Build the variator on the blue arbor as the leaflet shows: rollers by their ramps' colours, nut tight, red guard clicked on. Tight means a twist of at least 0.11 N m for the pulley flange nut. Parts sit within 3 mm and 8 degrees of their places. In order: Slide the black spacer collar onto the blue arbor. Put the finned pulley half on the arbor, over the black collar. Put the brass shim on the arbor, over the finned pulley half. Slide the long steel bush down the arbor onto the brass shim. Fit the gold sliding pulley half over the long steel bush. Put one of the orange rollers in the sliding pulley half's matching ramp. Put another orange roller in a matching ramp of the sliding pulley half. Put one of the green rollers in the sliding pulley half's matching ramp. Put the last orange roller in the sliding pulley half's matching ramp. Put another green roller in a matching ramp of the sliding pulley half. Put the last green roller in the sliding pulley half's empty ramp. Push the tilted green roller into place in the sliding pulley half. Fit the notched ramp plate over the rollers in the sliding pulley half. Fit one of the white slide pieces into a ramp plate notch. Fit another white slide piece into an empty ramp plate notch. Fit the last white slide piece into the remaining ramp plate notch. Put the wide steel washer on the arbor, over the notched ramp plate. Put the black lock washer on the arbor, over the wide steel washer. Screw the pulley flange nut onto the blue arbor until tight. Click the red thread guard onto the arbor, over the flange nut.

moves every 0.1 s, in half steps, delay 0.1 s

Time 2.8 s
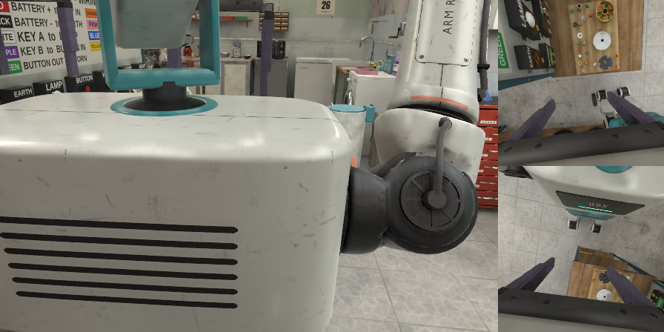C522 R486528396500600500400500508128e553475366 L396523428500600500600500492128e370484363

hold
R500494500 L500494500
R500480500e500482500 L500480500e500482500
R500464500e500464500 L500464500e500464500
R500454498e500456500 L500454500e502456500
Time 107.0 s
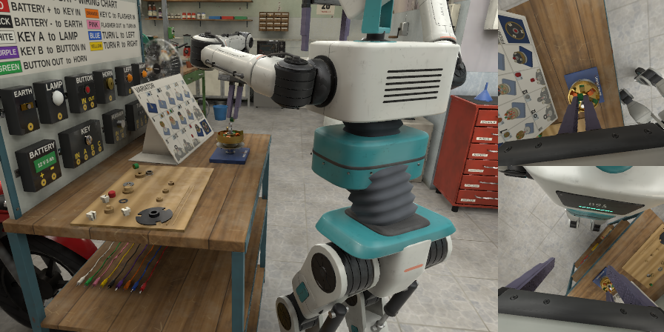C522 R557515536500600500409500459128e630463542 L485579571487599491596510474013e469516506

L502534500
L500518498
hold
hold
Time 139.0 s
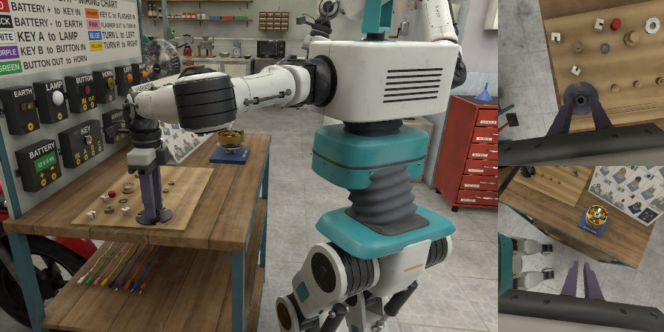C522 R545549563471596495482500598014e635466546 L440609447501600500511500599038e481527385

hold
hold
L500500500500500500477
hold
hold
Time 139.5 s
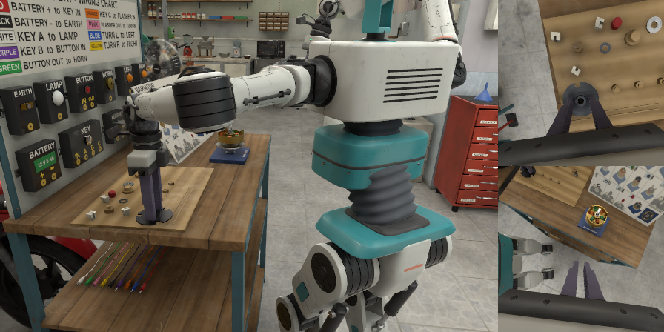C522 R545549563471596495482500598014e635466546 L440610447501600500511500599038e480527385

hold
hold
hold
L500498500
L500488500
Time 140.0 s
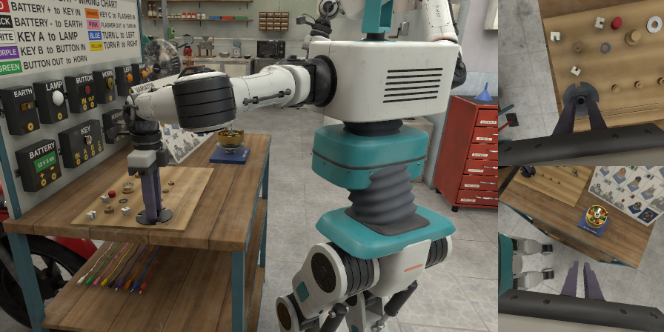C522 R545549563471596495482500598014e635466546 L440610447501600500511500599026e480527385

L501474506
L511460528500502500500e489506507
L521452555500504500500
L526458578500510500500
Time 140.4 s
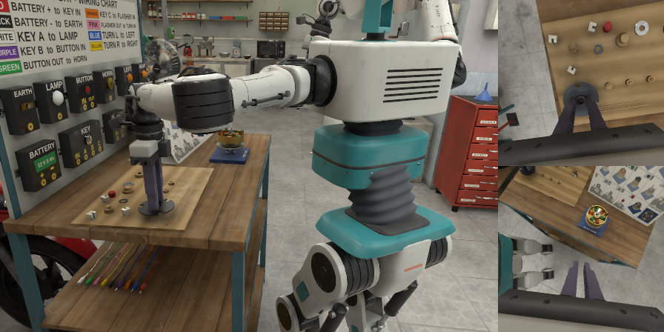C522 R545548563471596495482500598014e635466546 L442603451501600500512500599026e480528386

L531468591500518498500
L535472599500522500500
L535474601502524500500
L537474598502528500500
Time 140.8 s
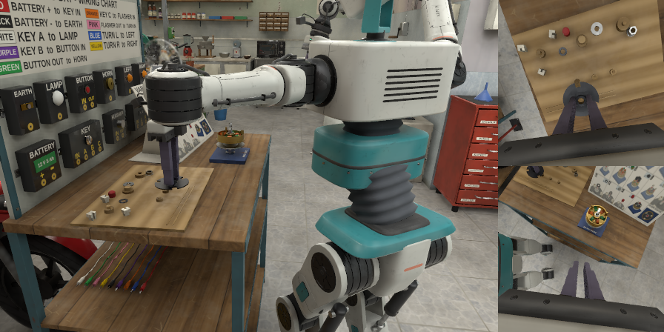C522 R545549563471596495482500598014e635466546 L449596471501600499525501597026e467528396

L535474599502530500500
L535474599502532500500
L535474599500532500500
L535474599500534500500
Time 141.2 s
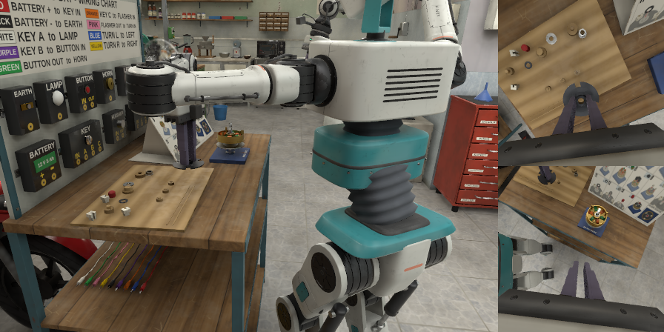C522 R545549563471596495482500598014e635466546 L458590495501600499550500587026e451528421

L535474599502534500500
L535474599502534500500
Re500500498 L535474599502534502500e484488610
L535474599502534502500e494482608
